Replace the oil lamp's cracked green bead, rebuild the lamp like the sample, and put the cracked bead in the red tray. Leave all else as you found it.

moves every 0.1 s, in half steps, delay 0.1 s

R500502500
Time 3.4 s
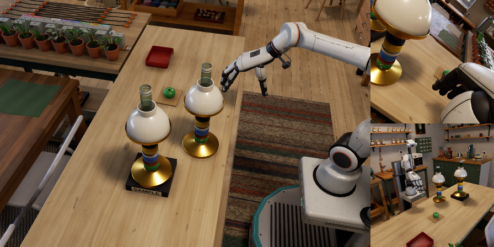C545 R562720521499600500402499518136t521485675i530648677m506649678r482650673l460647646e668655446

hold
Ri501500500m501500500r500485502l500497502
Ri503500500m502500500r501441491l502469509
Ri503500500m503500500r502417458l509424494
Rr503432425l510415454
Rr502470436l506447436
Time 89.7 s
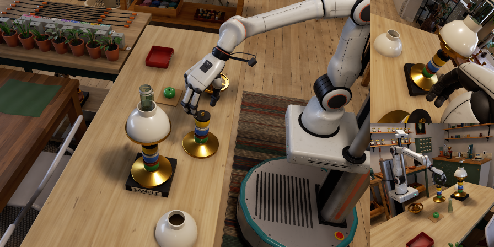C545 R519710483500600500420500440068t521522677i534611678m509611678r486557594l469556585e642624509

R498538502t500505500i500497500m500498500r500500499l501500499
R498554502t500503500l501500500
R500558502t500504500m500498500
R502550502t500499500m500498500
R504536501t500502500i500497500m500497500
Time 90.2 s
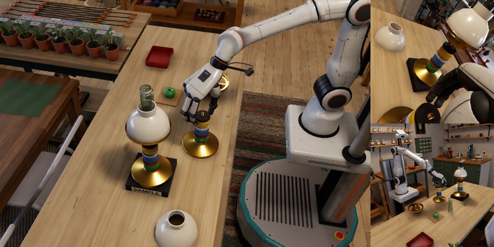C545 R518723483500600500420500440062t522526677i534608678m509609678r486557593l470556584e638624509

R504518501t500505500i500494500m500495500
R502506502i500494500m500495500
Rt500505500i500494500m500495500
Rt500499500i500494500m500495500
Ri500499500m500495500
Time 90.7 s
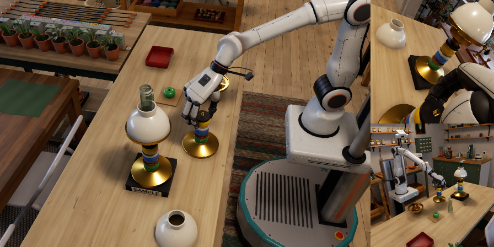C545 R518725483500600500420500440051t522529677i534601679m509601678r486557593l470556584e638624509

Rm500495500
Rm500499500
Rt500508499i499495499m500498499l500500499
Rt500514497i499492498m500496498r500500496l500500497
Rt501517497i499490498m500493498l501500496
Rr500500496l501501496
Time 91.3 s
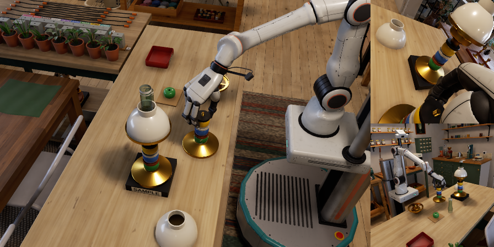C545 R518725483500600500420500440048t521530677i534599678m509599678r486557590l470556581e638624509

Rr500500496l501501496
Rt501516497r500501496
R502498500r500501496l500501497
Rr500501496l500501497
hold
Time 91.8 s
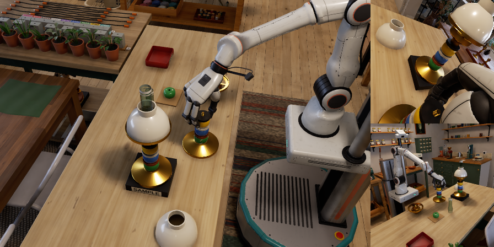C545 R518725483500600500420500440047t521530677i534599678m509598678r486558584l470558576e638624509

Rr500501496l500501497
hold
R502488502
R502468502r499502498l500501499
R500450502
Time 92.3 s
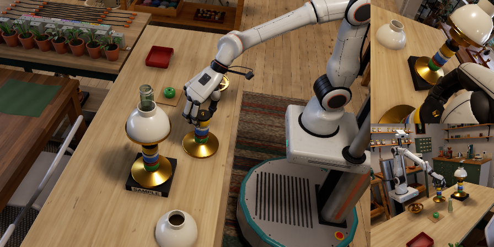C545 R518722483500600500420500440047t521530677i534599678m509599678r486559580l469559573e639624509

R500438502
R500436502
R502444502
R486458504
R455468508500502498500
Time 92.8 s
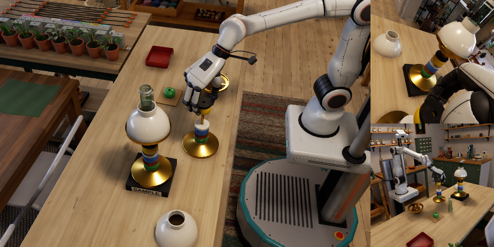C545 R517706483499600500420500440047t521530677i534599678m509599678r486560580l469560572e642624509

R427490514500506498500
R414518518500506500500
R412544518500506502500
R418564517498506502500
R425574516498506502500
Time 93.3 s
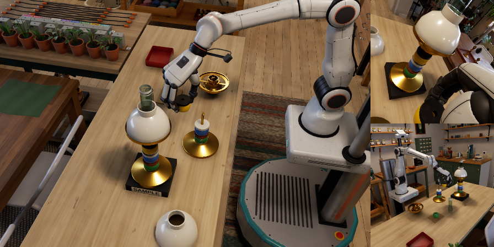C545 R495712487501600500417501445047t521530677i534599678m509599678r486560580l469560572e619628510

R429578516501506504500
R435582513501506504500
R443588512501506504500
R455594510501504504500
R467600509
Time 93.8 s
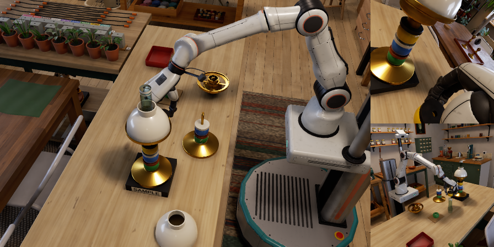C545 R477735490502600500414502448047t521530677i534599678m509599678r486560580l469560572e599637510

R483594506
R494580503
R500560500
R502540500t502515497r500501499
R502520502
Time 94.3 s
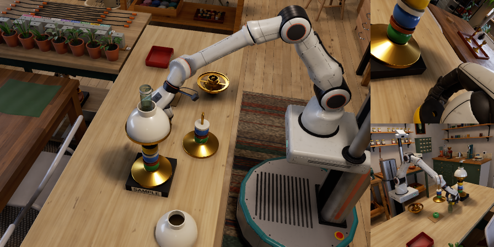C545 R474755491501600500414501449047t521530677i534599678m509599678r486560579l469560572e591643511

R504506501
hold
hold
hold
R502502500t501508499i499496499m500496499
Rt500501500i500499500m500499500
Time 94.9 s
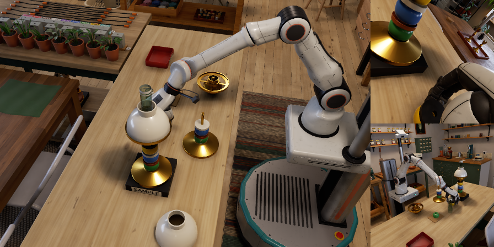C545 R474755491500600500414500449048t522530677i534599678m509598678r486561579l469560572e591643511

Rt500499500i500501500m500501500
Rt500499500i500502500m500502500
Rt500499500i500503500m500503500
R502498502t500498500i500503500m500503500
R502480502t500492500i500509500m500510500r500498505l501497503
R502454502t500494500l500498504
R502426502t500498500m500506500r500498510l501497508
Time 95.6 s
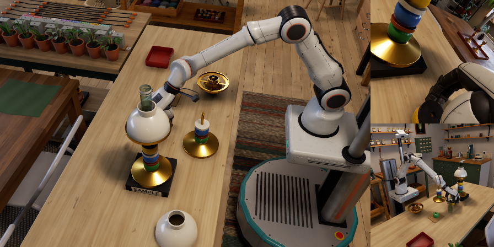C545 R474751491500600500414500449066t522522677i534609678m509609678r486559583l469557575e593641511

R506408499r500499507l500499505
R520398497t499500500i500501500m500501500r500500505l501500503
R540404495t500499500r500500503l501500502
R559416490500498498500r500500503l501500502
R575426486500494498500l500500502
